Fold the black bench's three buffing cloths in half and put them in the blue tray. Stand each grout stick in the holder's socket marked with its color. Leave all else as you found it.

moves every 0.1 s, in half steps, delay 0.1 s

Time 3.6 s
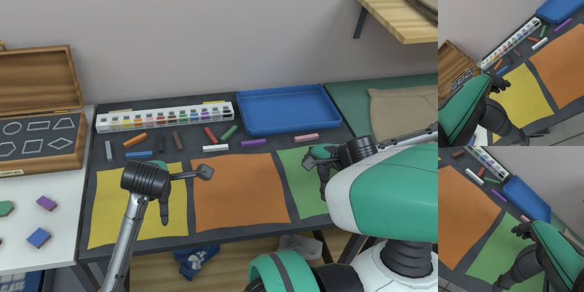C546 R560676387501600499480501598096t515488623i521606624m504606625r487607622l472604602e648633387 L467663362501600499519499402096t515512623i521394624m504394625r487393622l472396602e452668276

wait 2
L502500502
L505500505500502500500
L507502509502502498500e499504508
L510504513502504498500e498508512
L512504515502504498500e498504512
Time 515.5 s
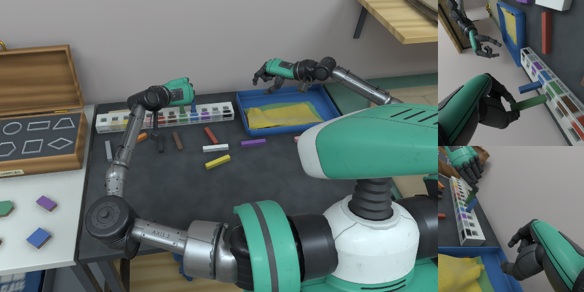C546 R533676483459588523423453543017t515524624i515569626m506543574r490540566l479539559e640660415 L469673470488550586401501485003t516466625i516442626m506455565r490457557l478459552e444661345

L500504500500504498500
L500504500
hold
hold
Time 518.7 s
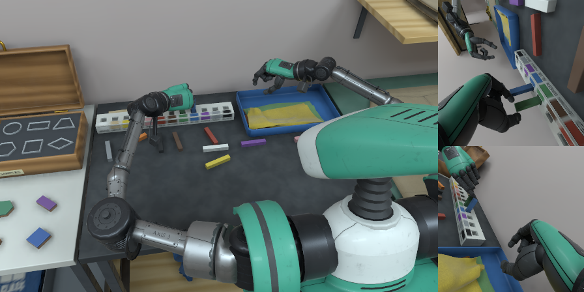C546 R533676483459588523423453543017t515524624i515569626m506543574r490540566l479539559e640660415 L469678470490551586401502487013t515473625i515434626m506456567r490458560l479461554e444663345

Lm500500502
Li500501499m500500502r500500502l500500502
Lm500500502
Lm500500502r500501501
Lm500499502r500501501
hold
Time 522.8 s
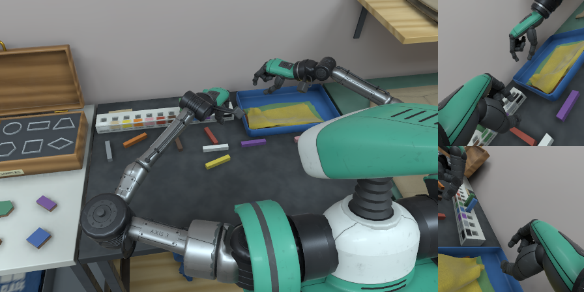C546 R533676483459588523423453543017t515524624i515569626m506543574r490540566l479539559e640660415 L504677447518595525476529407014t515474625i516433625m507456574r490460566l479461559e443656343

L526524486483480478500
L524524487483480478500
L523524487483480478500e501500504
L525524489485482478500
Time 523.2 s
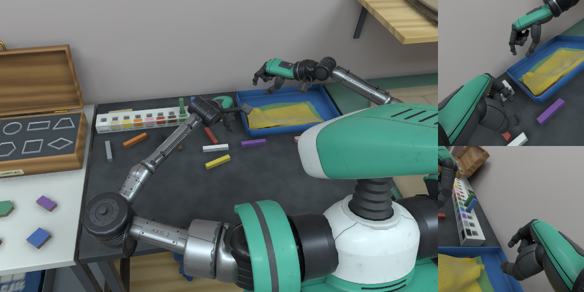C546 R533675483459588523423453543017t515524624i515569626m506543574r490540566l479539559e640660415 L509682444529594517493520402014t515474625i516433625m507456574r490460566l479461559e444657344

L523522489485482480500
L521522489486484482500
L521520487488486483500
L519518489488486483500
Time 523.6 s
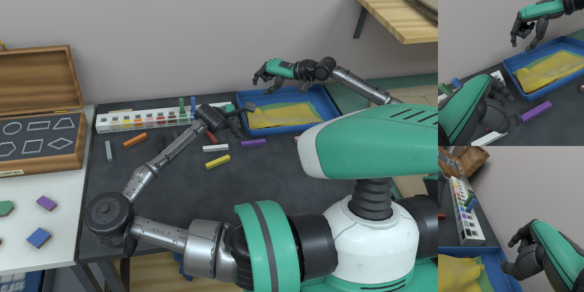C546 R533675483459588523423453543017t515524624i515569626m506543574r490540566l479539559e640660415 L515687442541590511508509401014t515474625i516433625m507456574r490460566l479461559e444658345

L515516492488486485500
L513514492491490489500
L509506495495494495500
hold
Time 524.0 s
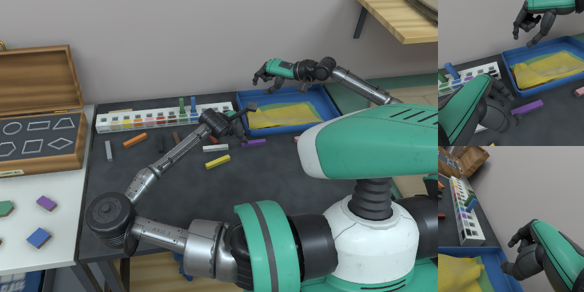C546 R533676483459588523423453543017t515524624i515569626m506543574r490540566l479539559e640660415 L518690440549587509517500402014t515474625i516433625m507456574r490460566l479461559e444660346

hold
hold
L498504500
L498510500
L498514500
